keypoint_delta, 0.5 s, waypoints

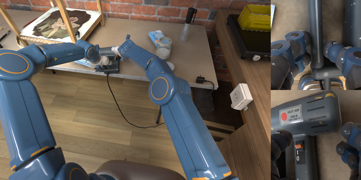R -76 551 699, -20 65 73, 93 36 -7, 59, tips 0 -42 116, 15 40 118, -15 40 118. L -179 593 629, 19 88 44, 97 -23 4, 13, tips 0 20 117, 15 -15 121, -15 -18 117. Camera 627, 0 79 61, 100 0 0

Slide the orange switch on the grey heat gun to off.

R501513504497498501505501500t500499500i500501500m500501500 L500501500488502499514496501t500474479i499523480m500521486
